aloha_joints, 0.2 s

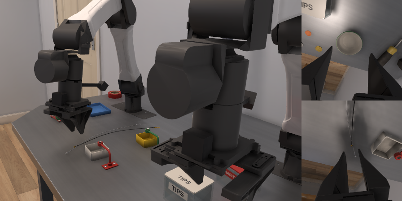R joints 24 19 97 57 93 -1, 371 -173 54, 13 0 -99, -41 91 -5, 27. L joints 0 24 74 81 90 3, 400 296 124, 1 0 -100, -5 100 0, 75. Camera 721 465 367, -67 -68 -31, -72 70 3
[0.007, 0.426, 1.291, 1.410, 1.574, 0.055, 1.00, 0.416, 0.326, 1.701, 0.996, 1.623, -0.012, 0.36]

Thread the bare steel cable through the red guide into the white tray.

[0.007, 0.426, 1.291, 1.410, 1.574, 0.055, 1.00, 0.416, 0.325, 1.703, 0.994, 1.623, -0.009, 0.19]
